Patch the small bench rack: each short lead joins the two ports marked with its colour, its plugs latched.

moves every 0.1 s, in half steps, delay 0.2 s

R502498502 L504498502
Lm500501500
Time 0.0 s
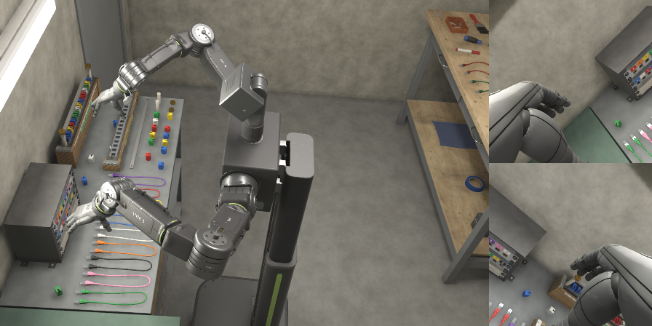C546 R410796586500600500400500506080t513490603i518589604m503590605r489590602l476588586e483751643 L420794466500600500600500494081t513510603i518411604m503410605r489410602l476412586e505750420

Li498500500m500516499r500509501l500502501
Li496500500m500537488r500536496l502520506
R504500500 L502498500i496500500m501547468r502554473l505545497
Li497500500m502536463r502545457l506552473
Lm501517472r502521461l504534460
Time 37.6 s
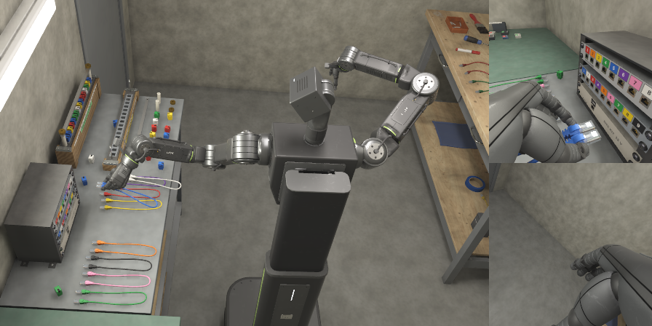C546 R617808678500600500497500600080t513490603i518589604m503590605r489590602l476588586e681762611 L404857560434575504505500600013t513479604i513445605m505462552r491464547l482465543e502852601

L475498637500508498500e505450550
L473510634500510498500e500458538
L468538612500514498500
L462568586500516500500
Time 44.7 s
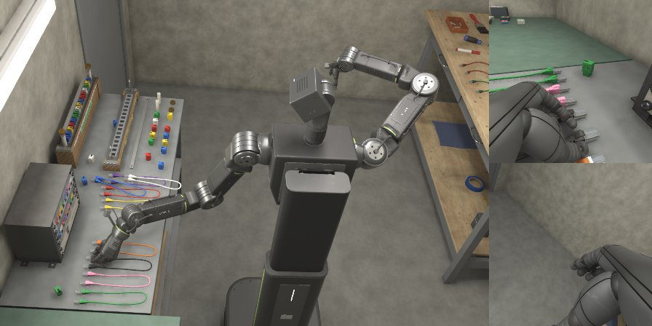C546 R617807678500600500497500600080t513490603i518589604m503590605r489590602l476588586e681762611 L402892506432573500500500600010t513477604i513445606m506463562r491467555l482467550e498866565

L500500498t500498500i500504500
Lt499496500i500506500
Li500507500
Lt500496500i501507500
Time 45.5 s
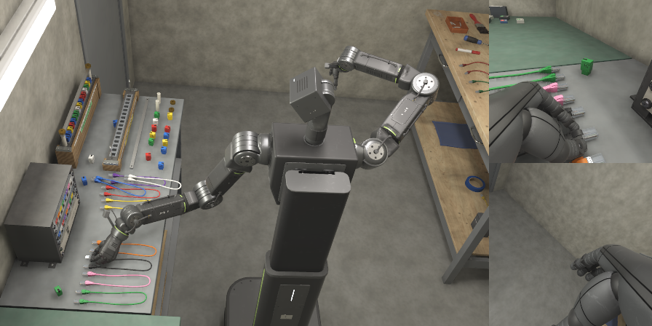C546 R617807678500600500497500600080t513490603i518589604m503590605r489590602l476588586e681762611 L401893506432573500500500600005t512474605i513451607m506463562r491467555l482467550e498866564

L502496498i503521489m500500497r500500497l501500498
L502484500t503477491i503522490m500500497l501500498
L502470506r500500498
L505454518m500500497r500500498l500500498
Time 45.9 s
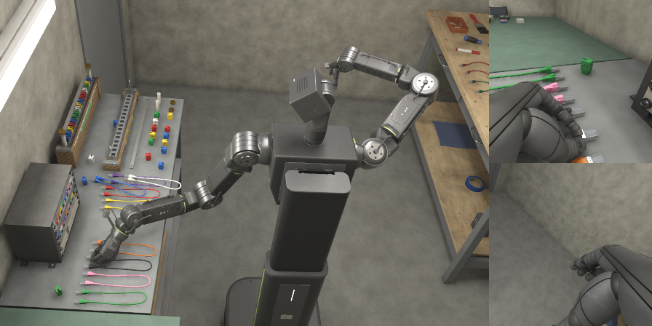C546 R617807678500600500497500600080t513490603i518589604m503590605r489590602l476588586e681762611 L401893506432573500500500600002t512473604i514453605m506463560r491467554l482467548e498866564

L508440532500498500500
L511424550500498498500i504523489m500500497r500500498l500500498
L513410565500496498500e499488552
L514396575500496498500m500500498r500499498l500499498e495484558
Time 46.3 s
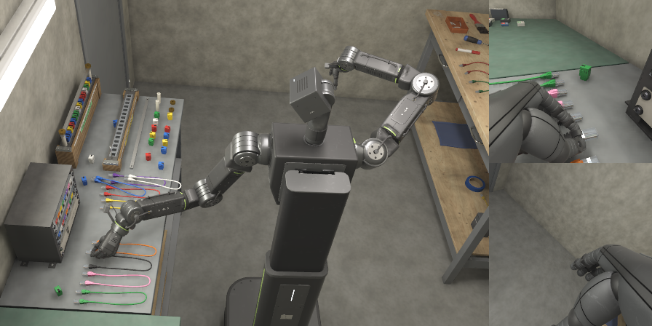C546 R617807678500600500497500600080t513490603i518589604m503590605r489590602l476588586e681762611 L401887509432573500500500600002t512472604i513452606m506463556r492467551l482467546e498865567

L516390583500494498500e491478563
L513388587500494496500e484470569
L505400586m500499499r500499499l500499499e476456583
L477454563502496498500e471458562
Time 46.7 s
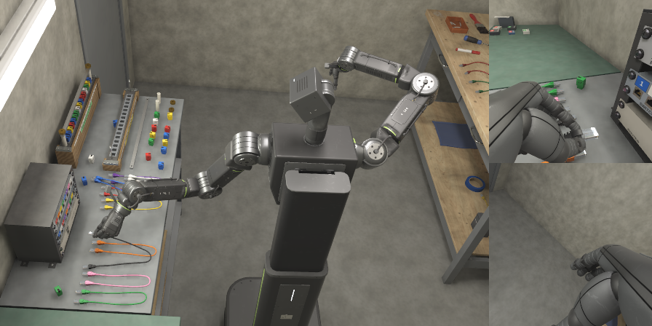C546 R617808678500600500497500600080t513490603i518589604m503590605r489590602l476588586e681762611 L403872520433574498498500600002t512472604i514452606m506463554r492466549l482466544e497863576

L452516535
L432572506500498498500
L427600488t504478492r500499499
L433604480500500500500
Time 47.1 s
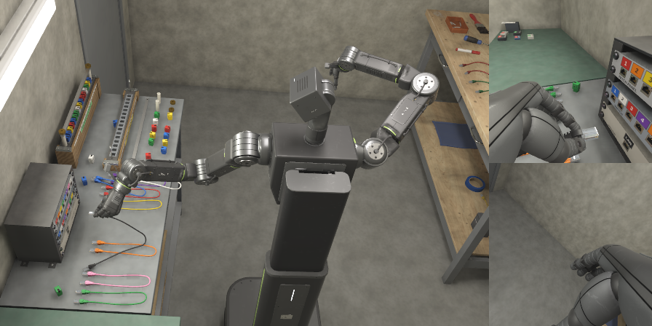C546 R617808678500600500497500600080t513490603i518589604m503590605r489590602l476588586e681762611 L401862531434575497495500600002t512472604i514452606m506462553r492465548l482465543e493857586

L443596479
L455576482
L467560486
L479536489
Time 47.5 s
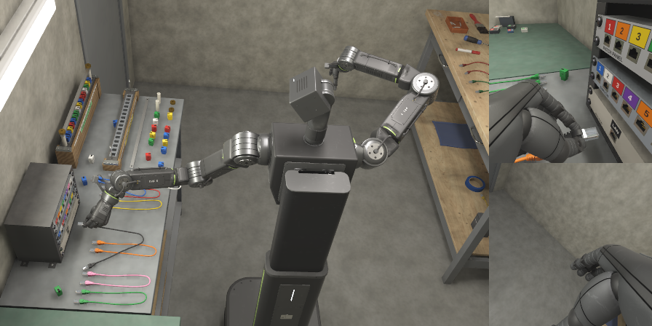C546 R617807678500600500497500600080t513490603i518589604m503590605r489590602l476588586e681762611 L390878529435576496495501600003t512472604i514452606m506462553r492465547l482465543e488856580

L492518492t505478491r500499500
hold
hold
hold
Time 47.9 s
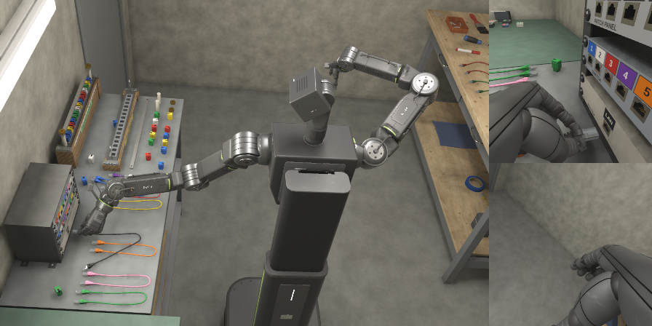C546 R617807678500600500497500600080t513490603i518589604m503590605r489590602l476588586e681762611 L385885528434575496495500600003t513472604i514452606m506462553r492464547l482465543e485855576

hold
hold
hold
hold
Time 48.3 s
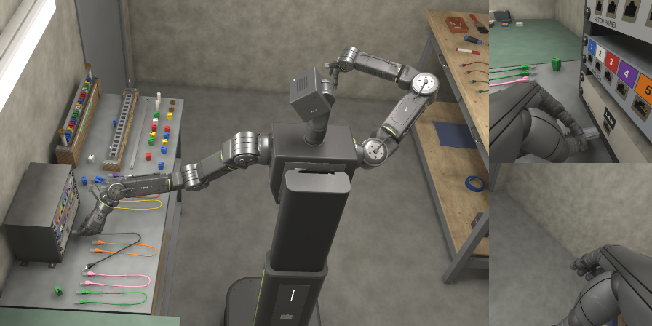C546 R617807678500600500497500600080t513490603i518589604m503590605r489590602l476588586e681762611 L385886528434575496495500600003t514472604i514452606m506462553r492464547l482465543e485856576

L496498496498500500500t503480492i503521490
L490498497496502500500t503482493i503519491
L488496495t502484494i502517492
L490498497t502485495i503516494
L494496496498500500500t501485495i501515494
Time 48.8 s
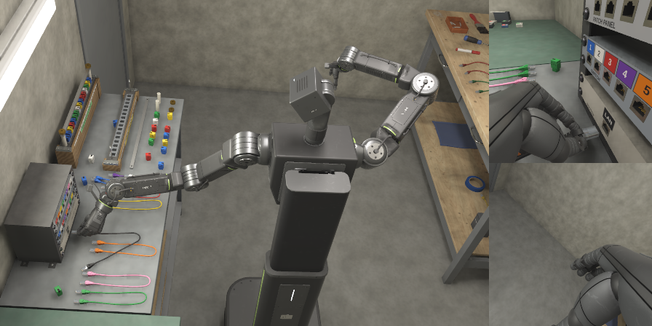C546 R617807678500600500497500600080t513490603i518589604m503590605r489590602l476588586e681762611 L385886527434575496495501600003t514473604i513452606m506462553r492464547l482465543e485855575

Lt502486495i497515493
L500498498t503487496i500515494
Li503513495
Li502513495
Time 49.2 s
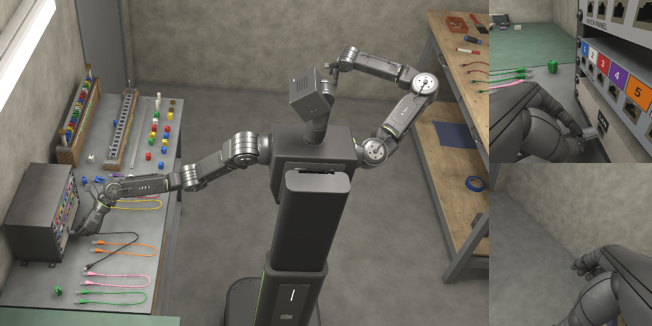C546 R617807678500600500497500600080t513490603i518589604m503590605r489590602l476588586e681762611 L383885527434575495495503600003t514473604i513452606m506462553r492464547l482465543e483855574

hold
Lt501487496
hold
L502498498500502500500
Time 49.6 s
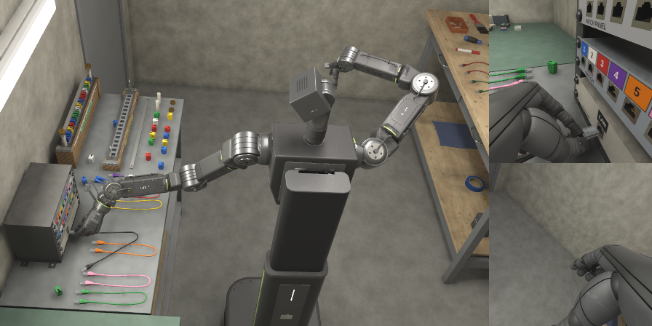C546 R617807678500600500497500600080t513490603i518589604m503590605r489590602l476588586e681762611 L383885527435575495495503600003t515473605i513452606m506462553r492464547l482465543e483855574

L500498498494512498500i502512495
L498498496490520499500
L498498496490520499500
L496498496
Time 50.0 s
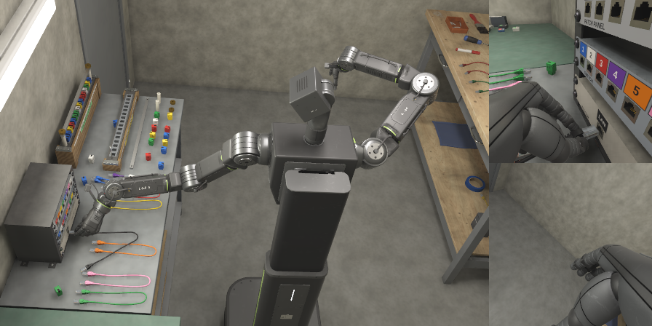C546 R617807678500600500497500600080t513490603i518589604m503590605r489590602l476588586e681762611 L383885527435576495497504600003t515473604i513452606m506462553r492464547l482465543e484855574

L496498498
L494498498t499487496
L492498498
L488498499
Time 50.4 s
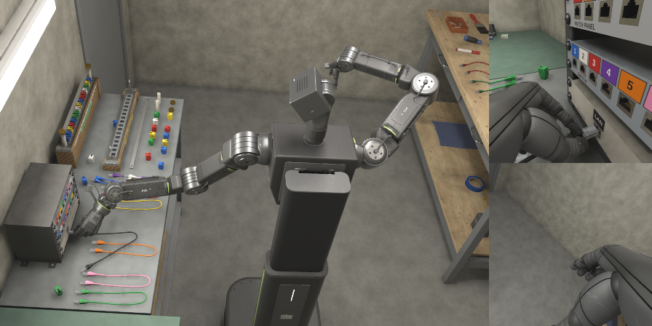C546 R617807678500600500497500600080t513490603i518589604m503590605r489590602l476588586e681762611 L382885527435576498505508600003t515473604i513452605m506462553r492464547l482465543e485856572

L486498499
L486498499
L486498499
L488498499
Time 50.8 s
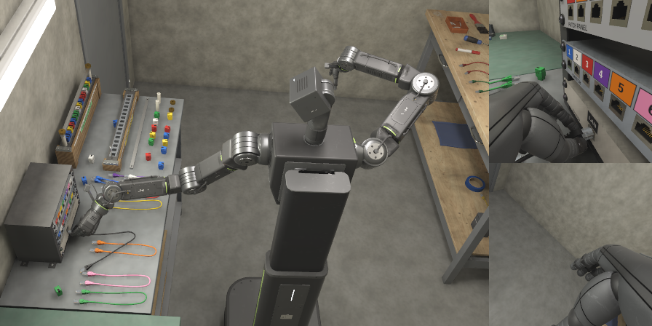C546 R617807678500600500497500600080t513490603i518589604m503590605r489590602l476588586e681762611 L380885527435576497506508600003t513473604i513452605m506462553r492464547l482465543e483855571

L494498498
L504498498
L506500498
L506500498
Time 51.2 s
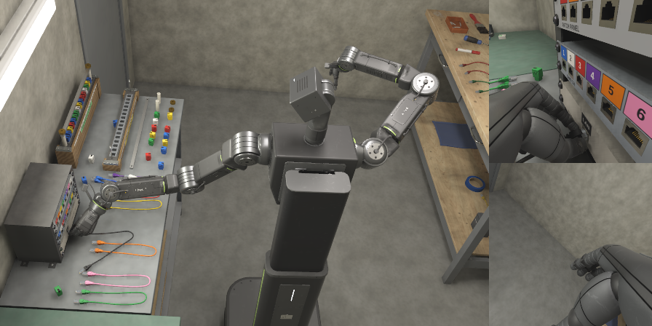C546 R617807678500600500497500600080t513490603i518589604m503590605r489590602l476588586e681762611 L378885527435576498506508600003t513473604i513452605m506462553r492464547l482465543e481854571

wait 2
L506498498t500488496i502512496
L508492498t500494498i501506498
L514486499t499500500i500499500
L524476497500498500500t500501500
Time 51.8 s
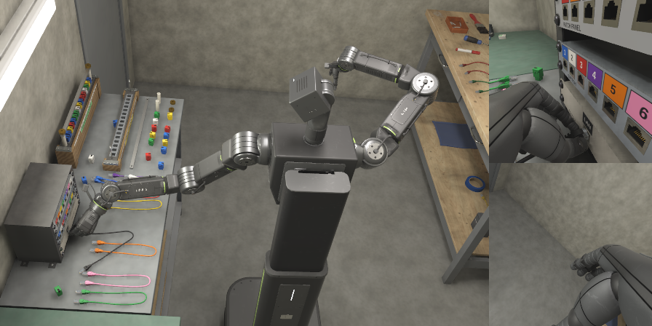C546 R617807678500600500497500600080t513490603i518589604m503590605r489590602l476588586e681762611 L379885527435576498506508600004t514473604i513452605m506462553r492464547l482465543e482854571

L536468494500494502500t500501500i500498500
L539474486502486502500t500502500i500498500
L537488476502478502500t499504500i499493500m500500503r500500502l501502502
L536500466502468502500t499502500m500501505r500502505l500502504
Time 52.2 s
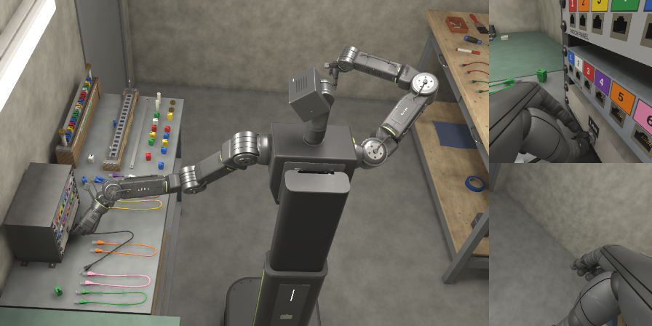C546 R617807678500600500497500600080t513490603i518589604m503590605r489590602l476588586e681762611 L381883527435576497505508600005t514475605i513451605m506462553r492464547l482465543e484856573

L538508458502460504500m500501504r500501503l500502504
L542510452504454504500m500501505r500502505
L543510450504450504500m500500504r500501504
L545510450504450504500m500500504l501500501
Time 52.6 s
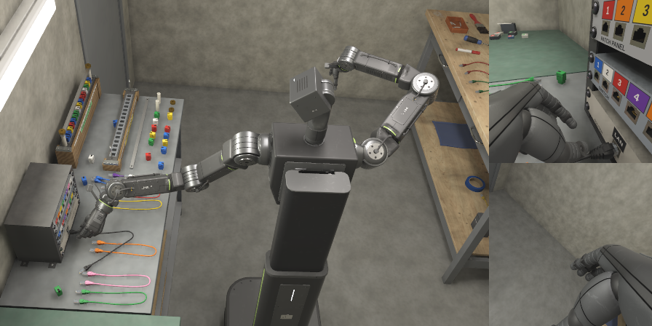C546 R617807678500600500497500600080t513490603i518589604m503590605r489590602l476588586e681762611 L387882522435575488490507599011t513477605i513445605m506463557r492465551l482467546e485856575

L545510450502450504500l501500501
L543510448502450504500r500500501l501500501
L543510448502450504500l500500501
L542510452504452504500m499500501l500500501
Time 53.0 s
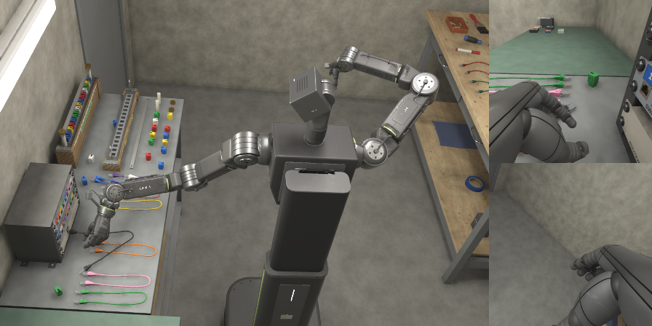C546 R617807678500600500497500600080t513490603i518589604m503590605r489590602l476588586e681762611 L394884514438574473464504593011t513477605i513444606m506463561r492466555l482468548e483855575

L538508456504456504500l500500501
L532508464502464504500l500500501
L524504471502472502500e481486491
L517504481502482502500e486490499
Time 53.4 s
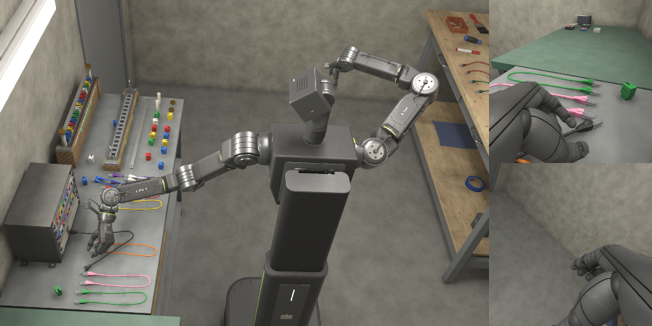C546 R617807678500600500497500600080t513490603i518589604m503590605r489590602l476588586e681762611 L401886506446573459441501580011t513477605i513444606m505463562r492466555l482468549e480853572

L509500489
L506500496500496500500
hold
L502498498
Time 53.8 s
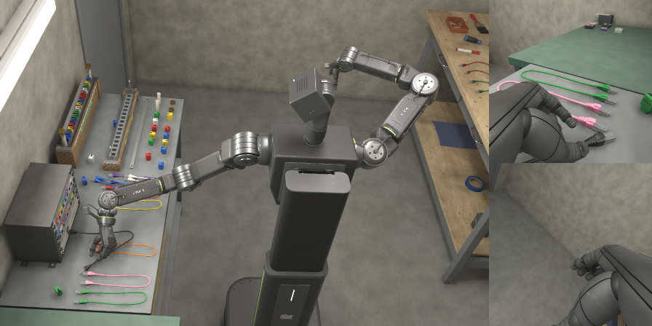C546 R617807678500600500497500600080t513490603i518589604m503590605r489590602l476588586e681762611 L404886502450573453431500572011t513477605i513444606m505463562r492466555l482468549e478851571

hold
L500500496
L493504490
L487512483
L481516477
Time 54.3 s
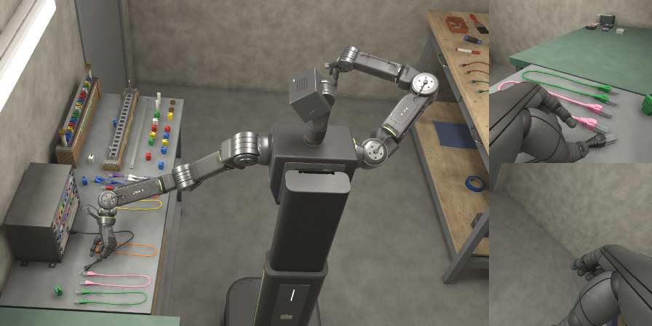C546 R617807678500600500497500600080t513490603i518589604m503590605r489590602l476588586e681762611 L404886502451573452430500572011t513477605i513444606m505463562r492466555l482468549e477851571

L476520471
L477522473
L479520475
L485518481
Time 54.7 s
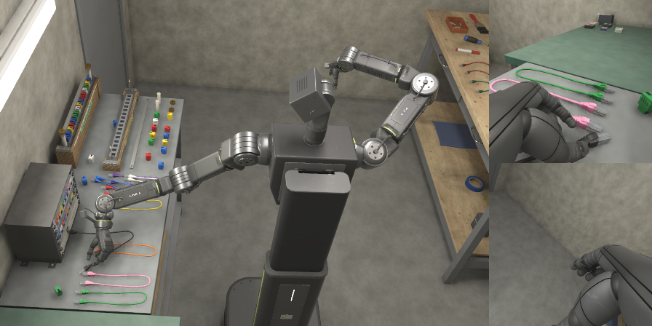C546 R617807678500600500497500600080t513490603i518589604m503590605r489590602l476588586e681762611 L401889499451573452430500572011t513477605i513444606m505463562r492466555l482468549e475850566

L489514487
L496510492
hold
hold
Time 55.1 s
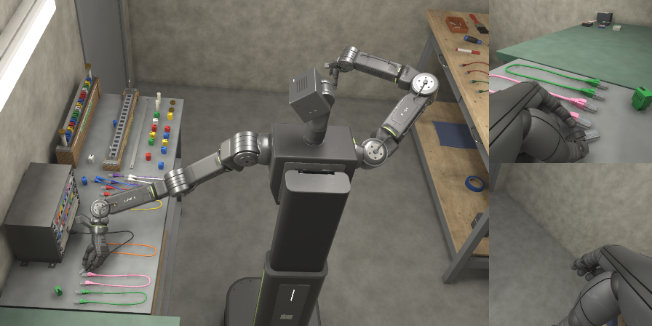C546 R617807678500600500497500600080t513490603i518589604m503590605r489590602l476588586e681762611 L398892496451573452430500572011t513477605i513444606m505463562r492466555l482468549e472847560

Lt499497500i500504500
Lt500495500i501506500
Lt500495500
Lt500495500i501506500
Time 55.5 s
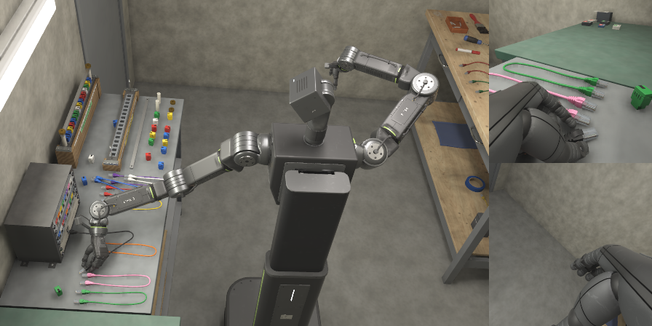C546 R617807678500600500497500600080t513490603i518589604m503590605r489590602l476588586e681762611 L398893496451573452430500572010t513477605i513444606m505463562r492466555l482468549e471847559

hold
Lt500492497i501509497m500500499
Lt501484494i502516493m501500497r500500498l500499498
Lt503478490i504522489l501500498
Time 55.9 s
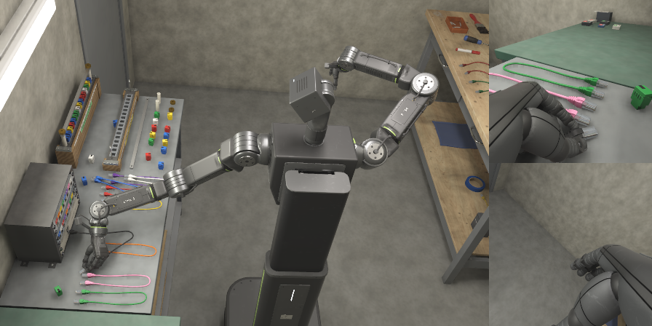C546 R617807678500600500497500600080t513490603i518589604m503590605r489590602l476588586e681762611 L398893496451573452430500572004t513473605i513449606m505463562r492466555l482468549e471847559

L500496498i504520490m500500497r500500497
L500486502t503477491i504521491m500500497l501499498
L500476508500502500500r500500498l500500498
L497470524500508500500i504521490m500500497r500500498
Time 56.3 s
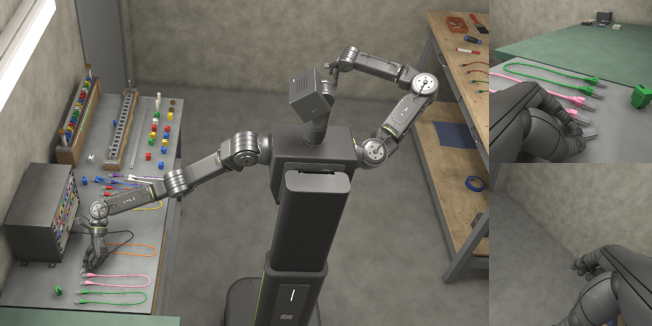C546 R617807678500600500497500600080t513490603i518589604m503590605r489590602l476588586e681762611 L398893496451573452430500572002t513472604i513451605m506463560r492466554l482467548e471847559

L494470542502514500500t502479491r500500498l500500498
L490468567502522500500
L486466585500530500500m500500498r500500498l500499498
L483464603500536498500
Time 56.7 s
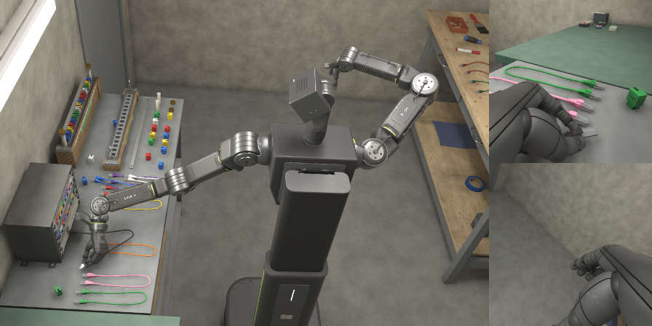C546 R617807678500600500497500600080t513490603i518589604m503590605r489590602l476588586e681762611 L397890498450573454432500573001t513471604i513451606m505463557r492466551l482467546e473848563

L482462613500538498500e536508580
L480460619500540498500m500499498r499499498l500499499e536502578
L480460619500540500500
L480458621502540500500
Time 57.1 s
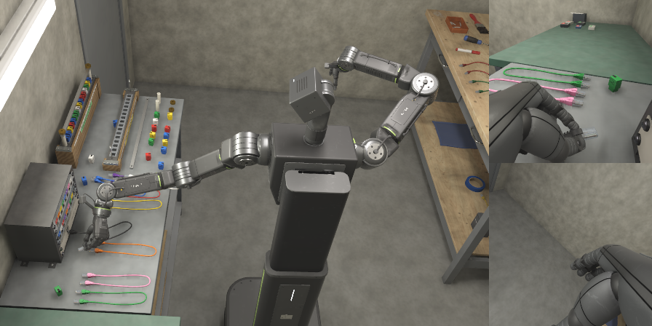C546 R617807678500600500497500600080t513490603i518589604m503590605r489590602l476588586e681762611 L394884514443574464447500585002t512471604i514451605m505463554r492466549l482466544e478850575

L478460621502540500500
L478460619502540498500t505478491r500499499
L480462615500540498500t504478491i504522490
L481464603500536500500
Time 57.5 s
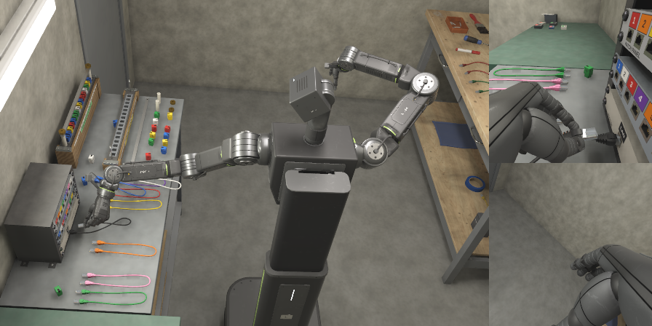C546 R617807678500600500497500600080t513490603i518589604m503590605r489590602l476588586e681762611 L391878532438575476464500593002t511471604i514451605m505462553r491465548l482465543e483850586

L485468591502532500500
L488474571502526500500
L491480555502520500500
L496488532
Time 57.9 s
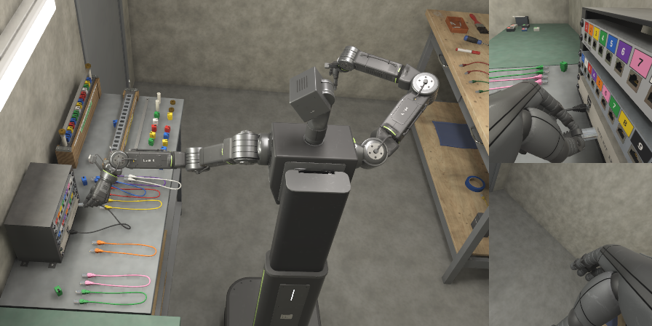C546 R617807678500600500497500600080t513490603i518589604m503590605r489590602l476588586e681762611 L387873550435575489484501599002t511471604i513451605m505462553r491465547l482465543e486848593

hold
L500496504
hold
hold
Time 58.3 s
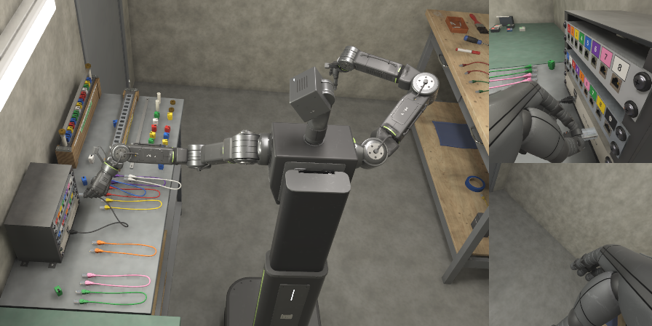C546 R617807678500600500497500600080t513490603i518589604m503590605r489590602l476588586e681762611 L386870559434575496494500600002t511471604i513451605m505462553r491465547l482465543e488847595

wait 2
L496498498502494504500
L492496496504488508500t504481493i504520492r500499500
L488496497t503483494i503518493
L490496497t503484494i503516493
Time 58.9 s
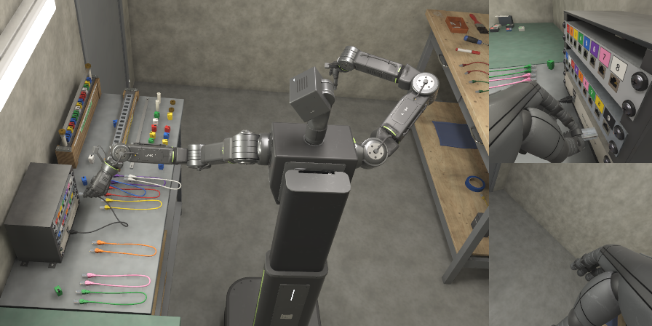C546 R617807678500600500497500600080t513490603i518589604m503590605r489590602l476588586e681762611 L385870560434575497494500600002t511471604i513451605m505462553r491465547l482465543e487847595

L494498498t503485495i503516494
Li503515494
Lt503486496i502514495
hold
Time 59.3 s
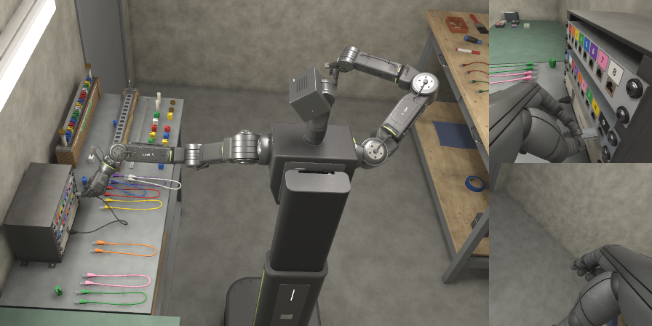C546 R617807678500600500497500600080t513490603i518589604m503590605r489590602l476588586e681762611 L383870559432573495490498599002t511471604i513451606m505462553r492464547l482465543e485846594

Lt503487496
hold
hold
Li503513495
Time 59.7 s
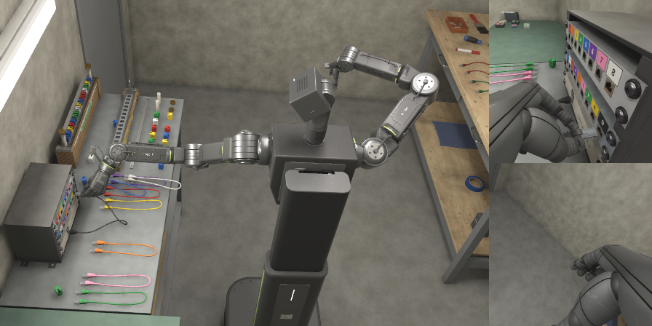C546 R617807678500600500497500600080t513490603i518589604m503590605r489590602l476588586e681762611 L383870560432573495490498599003t511472604i513451606m505462553r492464547l482465543e485846594

L500498498
L498498498502498500500i502513495
hold
L496498498
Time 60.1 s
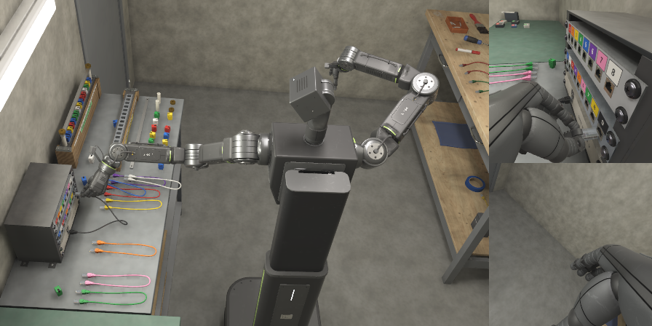C546 R617807678500600500497500600080t513490603i518589604m503590605r489590602l476588586e681762611 L383870559432573495490498599002t511472604i515451606m505462553r492464547l482465543e485846594

L496498498
L494498498
L492498498
L490498499
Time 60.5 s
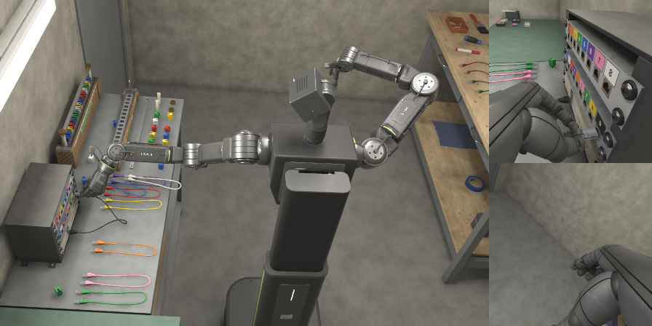C546 R617807678500600500497500600080t513490603i518589604m503590605r489590602l476588586e681762611 L382870559432573495489497599003t511472604i513451606m505462553r492464547l482465543e484845594

L488496497
L486496497
L486498499
L488498499
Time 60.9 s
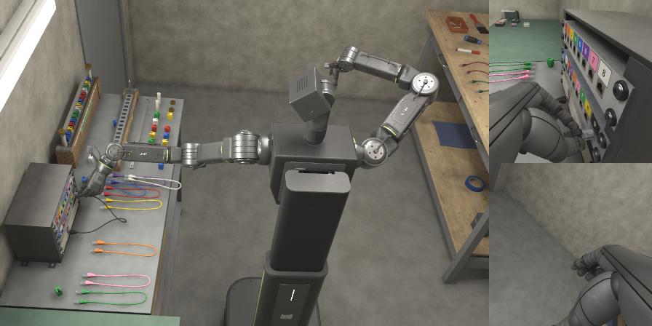C546 R617807678500600500497500600080t513490603i518589604m503590605r489590602l476588586e681762611 L381870560432573495489497599003t511472604i513451606m505462553r492464547l482465543e482845593

L494498498
L504498498
hold
L506500498
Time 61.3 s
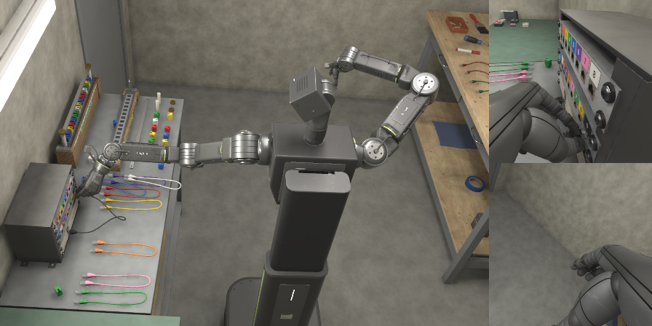C546 R617807678500600500497500600080t513490603i518589604m503590605r489590602l476588586e681762611 L378869560432573495489497599002t511471604i513451606m505462553r492464547l482465543e481843592

hold
hold
L504496498t503488496i502512496
L508492498t501494498i501506498
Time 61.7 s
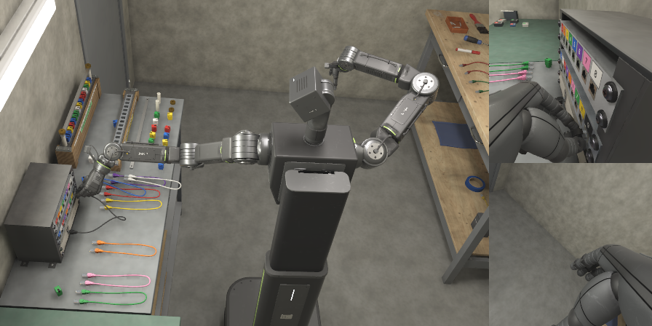C546 R617807678500600500497500600080t513490603i518589604m503590605r489590602l476588586e681762611 L379870560432573495489497599003t512472605i513451606m505462553r492464547l482465543e481844592

L514486499t499500500i499500500
L526476501t500501500i500499500
L538468502t500501500i500498500
L554468505500502500500t500502500i500498500
L567476509498502500500t500501500m500500503r500500502l500501502
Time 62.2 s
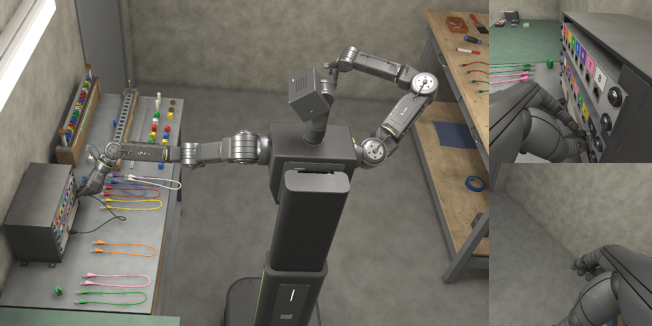C546 R617807678500600500497500600080t513490603i518589604m503590605r489590602l476588586e681762611 L381868560432574495489497599004t512473605i513450606m505462553r492464547l482465543e482844593

L587490511498504500500m500501505r500501503l500501504
L601508515496504500500m500501503r500503504
L601542515496504500500t501499500m500501505r500502505
L591574513496504500500m500500504r500500503l501501503
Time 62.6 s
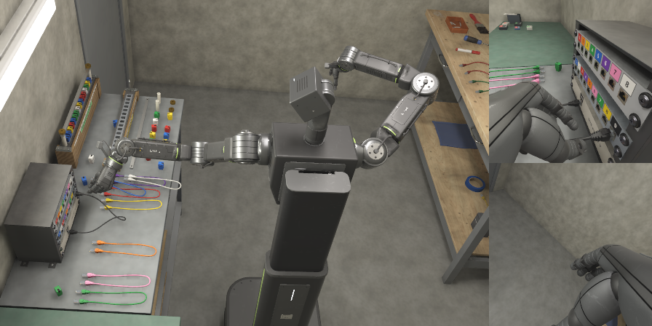C546 R617807678500600500497500600080t513490603i518589604m503590605r489590602l476588586e681762611 L390864561432573495490497599007t512474605i513448606m506462555r492464549l482466544e491847598

L573594508m500500504r500500503
L558596507498502500500t500497500i500505500m500500503r500500503l500501503
L544584504t500494500i500507500l500500502
L534568504i501508500
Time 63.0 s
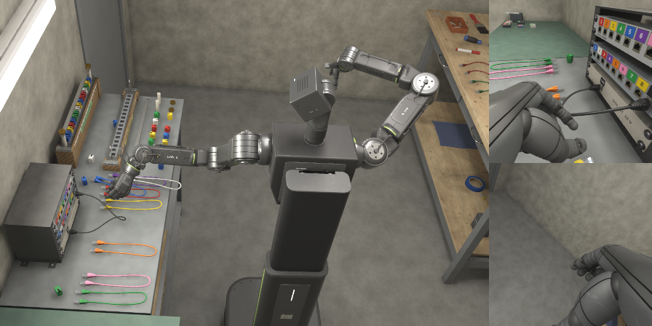C546 R618808678500600500497500600080t513490603i518589604m503590605r489590602l476588586e681762611 L405875564432573496493499600005t512473605i513448606m506463561r492466554l482467549e506854600

L522544501500502500500t500494500i501507499
Lt500495500
L506508498t500497499i501505498
Lt501496498i501505498m500500499r500500498l500500499
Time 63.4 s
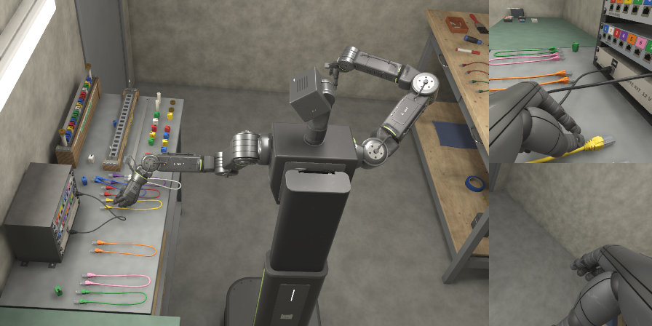C546 R617807678500600500497500600080t513490603i518589604m503590605r489590602l476588586e681762611 L410886565432573496494500600000t513467605i514456606m506464562r492466556l482467550e514858598

Lm500500498l500500498
Lt500496499r500500498
L498500498t500495499i500505499m500500498r500500498l500499498
L488504499m500500498
L476510497500498500500i501506498m500500498r500499498l501499498
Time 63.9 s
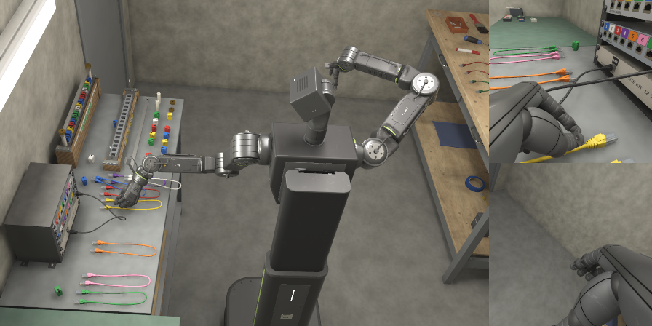C546 R617807678500600500497500600080t513490603i518589604m503590605r489590602l476588586e681762611 L411886564432573496494500600000t513467604i514457605m506463561r492466554l482467549e515858598

L468512496m500500498
L468512496i501505498
L478508497500498500500t500499499i500500499m500500501r500500501l500500501
Lt500506500i499492501m500500503r500500502
